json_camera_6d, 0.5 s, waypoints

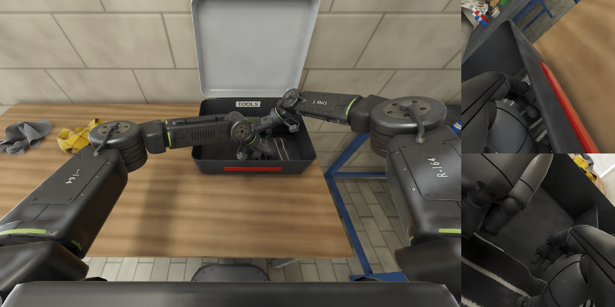R 116 -54 693, 0 61 79, -100 -1 1, 39, tips 12 13 104, 20 65 105, 5 65 105, -8 34 55, -18 33 50. L 118 32 626, 1 61 79, -100 6 -3, 40, tips 12 -13 104, 20 -65 105, 6 -66 105, -8 -34 55, -18 -33 50. Base. Head 0 52. Camera 550, 0 -61 -79
{"right": {"position": [0.116, -0.054, 0.693], "rotation": [-0.013, 0.794, -0.608, -1.000, -0.012, 0.006], "gripper": 0.039, "thumb": [0.012, 0.013, 0.104], "index": [0.020, 0.065, 0.105], "middle": [0.005, 0.065, 0.105], "ring": [-0.008, 0.034, 0.055], "little": [-0.018, 0.033, 0.050]}, "left": {"position": [0.118, 0.032, 0.626], "rotation": [0.069, 0.787, -0.613, -0.998, 0.062, -0.032], "gripper": 0.040, "thumb": [0.012, -0.013, 0.104], "index": [0.020, -0.065, 0.105], "middle": [0.006, -0.066, 0.105], "ring": [-0.008, -0.034, 0.055], "little": [-0.018, -0.033, 0.050]}, "base": [0.000, 0.000, 0.000], "head": [0.000, 0.907]}

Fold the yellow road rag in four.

{"right": {"position": [0.110, -0.082, 0.655], "rotation": [-0.039, 0.792, -0.609, -0.999, -0.034, 0.020], "gripper": 0.040, "thumb": [0.012, 0.013, 0.104], "index": [0.020, 0.065, 0.105], "middle": [0.005, 0.066, 0.105], "ring": [-0.008, 0.034, 0.056], "little": [-0.018, 0.033, 0.049]}, "left": {"position": [0.108, 0.002, 0.591], "rotation": [0.108, 0.789, -0.605, -0.994, 0.096, -0.053], "gripper": 0.040, "thumb": [0.012, -0.013, 0.105], "index": [0.020, -0.066, 0.105], "middle": [0.005, -0.066, 0.105], "ring": [-0.008, -0.034, 0.055], "little": [-0.018, -0.032, 0.050]}, "base": [0.000, 0.000, 0.000], "head": [0.001, 0.907]}
